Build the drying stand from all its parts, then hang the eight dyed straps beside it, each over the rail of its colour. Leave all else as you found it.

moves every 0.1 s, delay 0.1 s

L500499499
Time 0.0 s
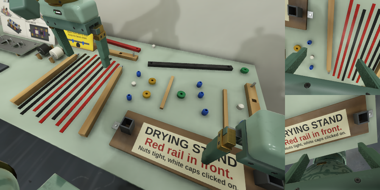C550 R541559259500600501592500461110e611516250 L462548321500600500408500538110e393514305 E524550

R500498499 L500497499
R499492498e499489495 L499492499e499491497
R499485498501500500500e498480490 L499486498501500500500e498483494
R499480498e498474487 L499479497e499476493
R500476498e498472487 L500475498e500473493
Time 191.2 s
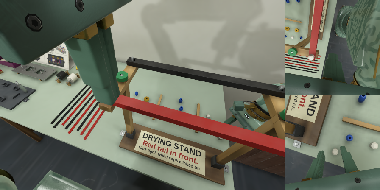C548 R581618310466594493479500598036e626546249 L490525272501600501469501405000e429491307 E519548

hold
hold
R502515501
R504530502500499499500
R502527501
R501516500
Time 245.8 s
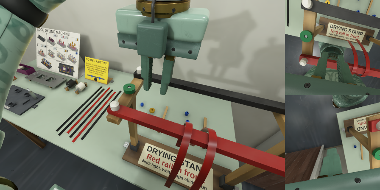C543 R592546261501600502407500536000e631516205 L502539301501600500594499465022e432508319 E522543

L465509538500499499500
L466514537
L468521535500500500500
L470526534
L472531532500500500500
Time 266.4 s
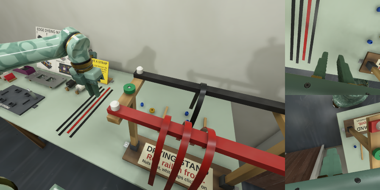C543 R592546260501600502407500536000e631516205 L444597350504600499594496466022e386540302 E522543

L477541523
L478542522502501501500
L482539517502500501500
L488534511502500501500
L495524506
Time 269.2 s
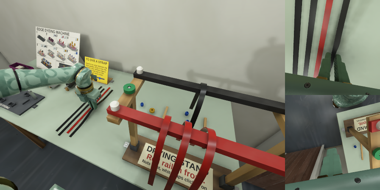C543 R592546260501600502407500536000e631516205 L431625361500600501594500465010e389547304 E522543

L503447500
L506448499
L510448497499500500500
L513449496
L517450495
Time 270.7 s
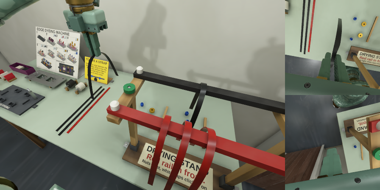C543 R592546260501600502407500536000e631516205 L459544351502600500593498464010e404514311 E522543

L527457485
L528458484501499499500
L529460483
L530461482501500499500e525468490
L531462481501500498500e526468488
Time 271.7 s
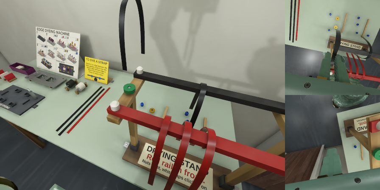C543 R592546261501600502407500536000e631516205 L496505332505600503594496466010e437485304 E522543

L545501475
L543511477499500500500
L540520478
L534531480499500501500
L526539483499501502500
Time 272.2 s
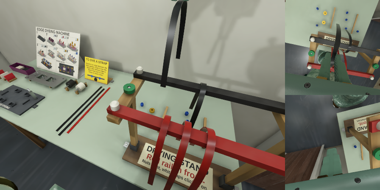C543 R592546261501600502407500536000e631516205 L520510319504600502594497466010e454489307 E522543

L518545486499501503500
L511548489499501503500
L505551493
L501550497e500537521
L499543500
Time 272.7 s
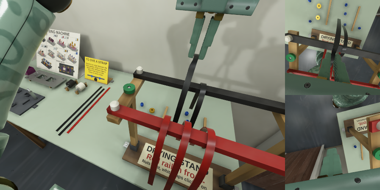C543 R592546261501600502407500536000e631516205 L527536314500600501594500465010e458506317 E522543

L499533500
L499517499
hold
L500500499
L500500500
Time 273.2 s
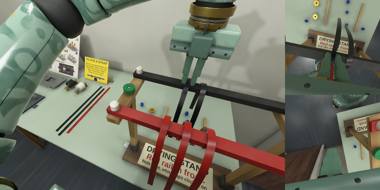C543 R592546260501600502407500536000e631516205 L527548314500600500594500465010e457512320 E522543

L500500500500500500512
hold
L499500499
L496493504
L493483512
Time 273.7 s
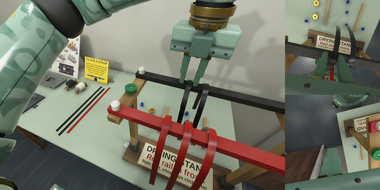C543 R592546260501600502407500536000e631516205 L527548314500600500594500465022e456511320 E522543

L484486522500501499500
L474496532
L468507536501500499500
L467515535501500499500
L466521530500500499500
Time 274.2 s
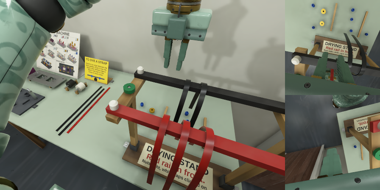C543 R592546260501600502407500536000e631516205 L515546328502600501593499464022e442511321 E522543

L465524527
L464526524
L464528522499500500500
L464529520
L464529519
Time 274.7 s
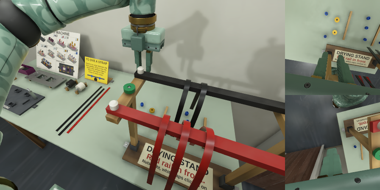C543 R592546260501600502407500536000e631516205 L495560342503600500593497464022e423521322 E522543

L464530518
L464530517
L463530516
L463530515
L463530515
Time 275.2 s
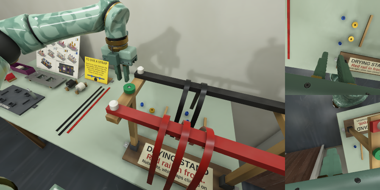C543 R592546260501600502407500536000e631516205 L474577352503600500593497464022e407531317 E522543

L462531514499500501500
L462531514
L462530514
L462530513
L462531512501499500500
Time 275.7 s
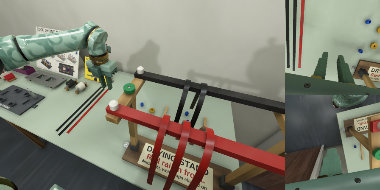C543 R592546260501600502407500536000e631516205 L453594359502600498593497464022e396538311 E522543

L462531511501499501500
L463531511501500501500
L463532510
L464534509502500501500
L472532507
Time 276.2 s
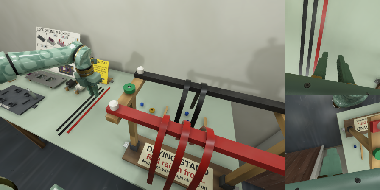C543 R592546260501600502407500536000e631516205 L432613365501600499594499465022e390545306 E522543

L482528504
L492518502
hold
L500500500
hold
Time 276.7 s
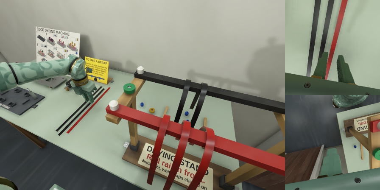C543 R592546260501600502407500536000e631516205 L425623366500600501594500465022e390547305 E522543

hold
L500512499
L501528499
L501528499
L501516499
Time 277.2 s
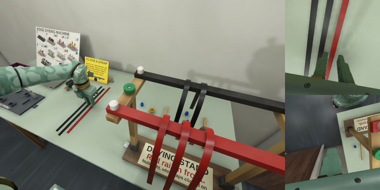C543 R592546260501600502407500536000e631516205 L425631366500600500594500465022e391550306 E522543

L500506499
L500503500
L500502500
hold
L500502500500500500478
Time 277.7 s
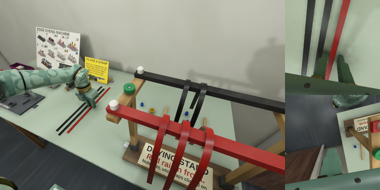C543 R592546260501600502407500536000e631516205 L425634366500600501594500465022e392552307 E522543

hold
hold
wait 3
L500486499
L500469499
L500455499
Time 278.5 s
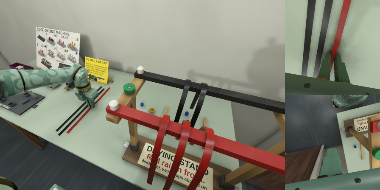C543 R592546260501600502407500536000e631516205 L425629366500600501594500465010e391549305 E522543

L501449499
L503448498
L505448496
L508448492
L512449488499500499500
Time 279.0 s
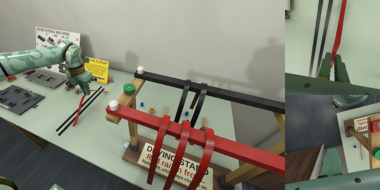C543 R592546260501600502407500536000e631516205 L427602365500600501594500465010e387540303 E522543

L514451485
L516453482498500499500
L518454480498500499500
L519454479499500499500
L520455477499500498500
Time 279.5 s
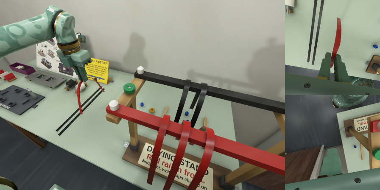C543 R592546260501600502407500536000e631516205 L436576356503600500594498465010e387533302 E522543

L520457476
L520457475499500499500
L520457474499500499500e507480502
L520458473e507478501
L521459472499501499500
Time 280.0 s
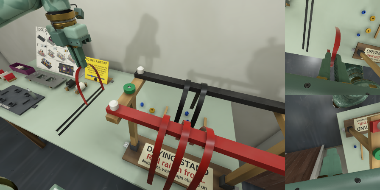C543 R592546261501600502407500536000e631516205 L447552343505600500594495465010e390523303 E522543

L521460471
L520461471500500499500
L520461470
L520461469500500499500e514472498
L521463468e514468494
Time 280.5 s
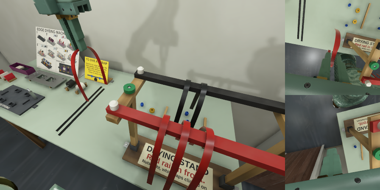C543 R592546261501600502407500536000e631516205 L459530327506600500593494464010e397510304 E522543

L521464468500500499500e516470494
L522466467e518474496
L523467467500500499500e520473494
L525470466501500499500e522474494
L528473464
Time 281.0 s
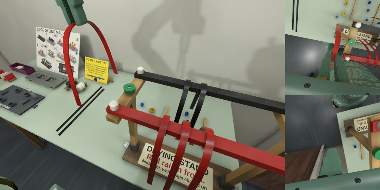C543 R592546260501600502407500536000e631516205 L472511309508600501593493465010e408494301 E522543

L532480464
L534489465500500500500
L536503468499500502500
L535517472499500503500
L531532479499500503500
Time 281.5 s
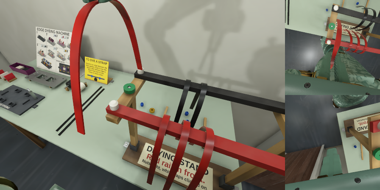C543 R592546261501600502407500536000e631516205 L491506291505600502593496464010e428487305 E522543

L525541486499500503500
L517548493499500502500
L511551498500500501500
L506552500500500501500
L502551500
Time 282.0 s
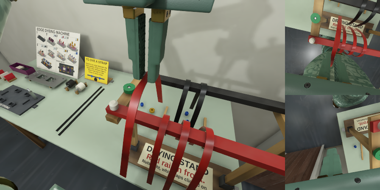C543 R592546260501600502407500536000e631516205 L501530286500600501594500465010e440501316 E522543

L500543500
L499533499
L499518499
hold
hold
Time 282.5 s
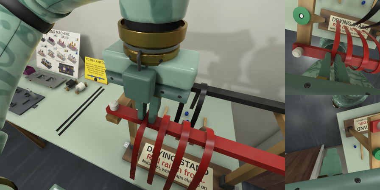C543 R592546260501600502407500536000e631516205 L502548286500600501594500465010e441511321 E522543

hold
L500500500500500500512
hold
hold
hold
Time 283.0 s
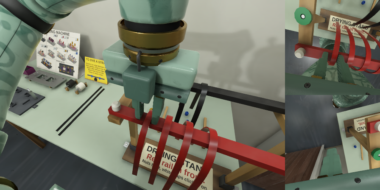C543 R592546261501600502407500536000e631516205 L502548286500600501594500465022e441511321 E522543

L499498501
L496488506
L491479513500500499500
L481481524500499498500
L472489534500499498500
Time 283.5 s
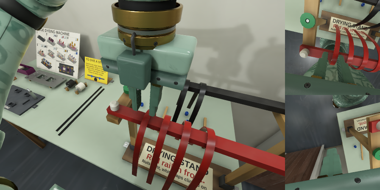C543 R592546261501600502407500536000e631516205 L499542290501600501594499465022e432508319 E522543

L466498537
L465507536500499499500
L466514534500499499500
L466520533500499499500
L467525532500499499500
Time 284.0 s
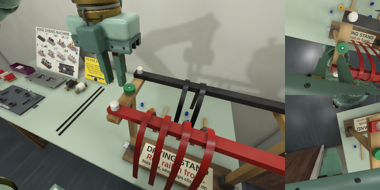C543 R592546260501600502407500536000e631516205 L480545310504600500594496467022e407515313 E522543

L469528531
L471530530500500500500
L472532529
L472534528500500500500
L472535527500500500500
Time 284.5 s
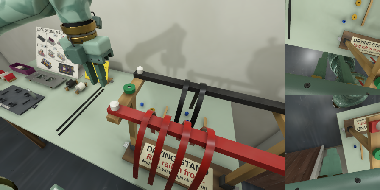C543 R592546260501600502407500536000e631516205 L463561326506600499594494467022e391527306 E522543

L472535527
L473535527
L473535526500500501500
L472536525
L471536525501501501500
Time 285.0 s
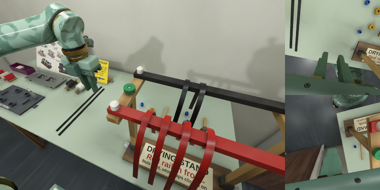C543 R592546260501600502407500536000e631516205 L447580340505600498594494467022e384535300 E522543

L471536525
L471536524501500501500
L471536524501500502500
L471536523501501502500
L471537522
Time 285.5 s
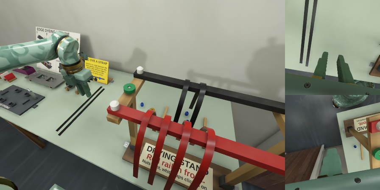C543 R592546260501600502407500536000e631516205 L431600353503600498594497466022e383540298 E522543

L471538521502501501500
L473539520503501502500
L481535514
L490528508501500501500
L496516503
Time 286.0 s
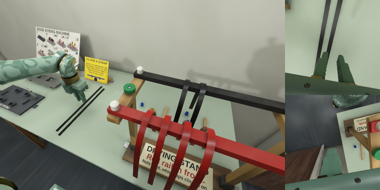C543 R592546260501600502407500536000e631516205 L417620363501600500594499465022e385545300 E522543

L499505501
hold
hold
hold
hold
L501517499
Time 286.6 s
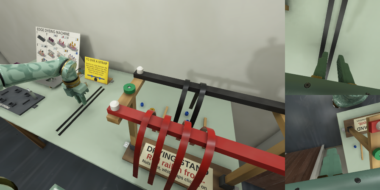C543 R592546260501600502407500536000e631516205 L416623363500600500594500465022e385546301 E522543

L502532499
L501526499
L500512500
L500505499
L500503499
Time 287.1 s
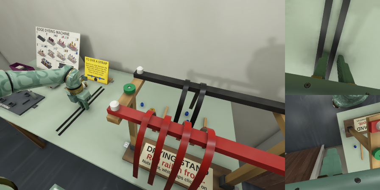C543 R592546261501600502407500536000e631516205 L417634363500600500594500465022e388550303 E522543

hold
hold
L500502500500500500478
hold
hold
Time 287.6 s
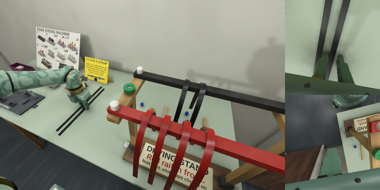C543 R592546261501600502407500536000e631516205 L417634363500600501594500465010e388550303 E522543

hold
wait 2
L500486499
L499469498
L500455499e491482493
L501449500e494481496
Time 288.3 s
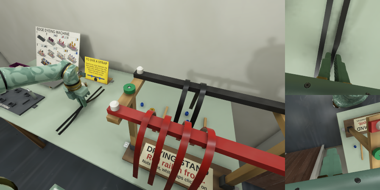C543 R592546260501600502407500536000e631516205 L417622363500600501594500465010e385545300 E522543

L503447500
L506448499
L511449497500500499500
L515449495
L519450493500500499500
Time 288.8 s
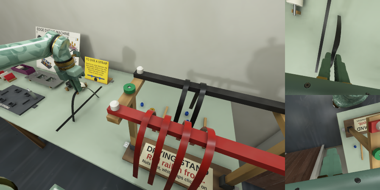C543 R592546260501600502407500536000e631516205 L421593362501600502594499465010e383537298 E522543

L523452492500500499500
L525454492500500498500
L526455491
L527455490500500499500
L527455489500500499500
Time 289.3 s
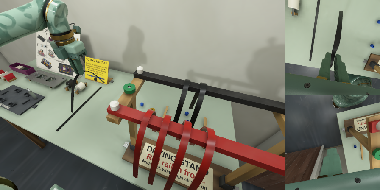C543 R592546260501600502407500536000e631516205 L435568358504600503594497465010e387530302 E522543

L528456488500500498500
L528457488
L528458487501500499500e517474507
L529458487501499499500e518474506
L530458486
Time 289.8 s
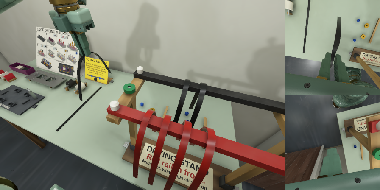C543 R592546260501600502407500536000e631516205 L451544351506600504594496466010e396518307 E522543

L530459485500500499500
L530460484501500499500
L531460484501500499500
L532461483501500499500
L533463482
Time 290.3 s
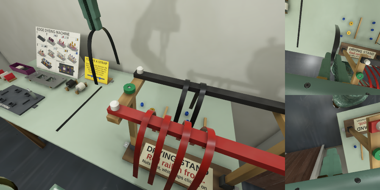C543 R592546260501600502407500536000e631516205 L467524344507600505594495466010e406506309 E522543

L534465481e529471494
L535467480500499499500e531472493
L538471479
L541477478
L543485477e535484494
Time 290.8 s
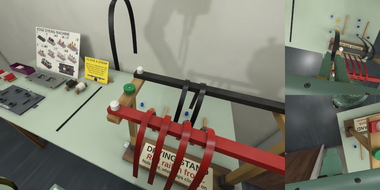C543 R592546261501600502407500536000e631516205 L490505332508600506594494467010e428489306 E522543

L545495477499500500500e535490496
L544507477499500501500
L541519479498501502500
L533531481498501502500
L525540484498501503500
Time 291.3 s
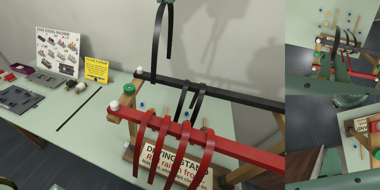C543 R592546261501600502407500536000e631516205 L513512321505600503594497466010e446489308 E522543

L517546487498501503500
L511549490498501503500
L504551494
L500551498
L499543500
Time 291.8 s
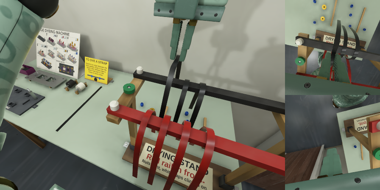C543 R592546261501600502407500536000e631516205 L518539317500600501594500465010e449506319 E522543

L499532500e500526511
L500518499e499515506
Le500505502
hold
hold
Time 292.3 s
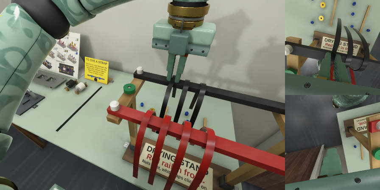C543 R592546261501600502407500536000e631516205 L518548317500600501594500465010e448513322 E522543

L500500500500500500512
hold
L499500499
hold
hold
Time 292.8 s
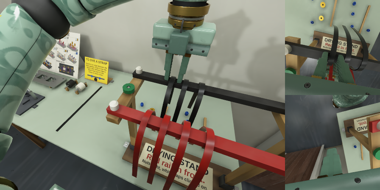C543 R592546261501600502407500536000e631516205 L518548317500600501594500465022e448513322 E522543

L497492505
L494483513
L487487524500501499500
L478500534500501498500
L471512538500501498500
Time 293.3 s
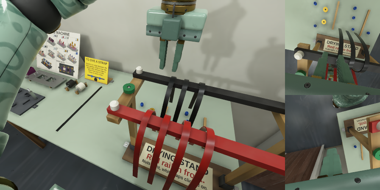C543 R592546261501600502407500536000e631516205 L512544327502600500593498464022e442511321 E522543

L467520535
L465524529500500499500
L464526525
L462527523499500500500
L461528522
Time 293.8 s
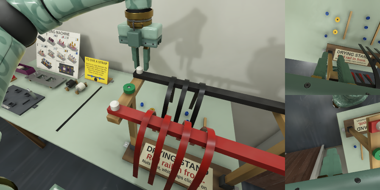C543 R592546261501600502407500536000e631516205 L493558343504600499593496464022e423520321 E522543

L462528520
L462528518
L461528517500500500500
L460529517
L460530516
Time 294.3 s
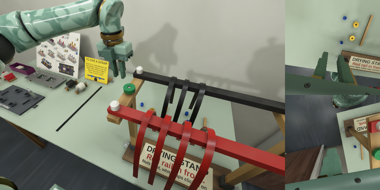C543 R592546261501600502407500536000e631516205 L471574353504600499593496464022e406529317 E522543

L460529515
L460528514
L460529514
L459529513500500501500
L459529513
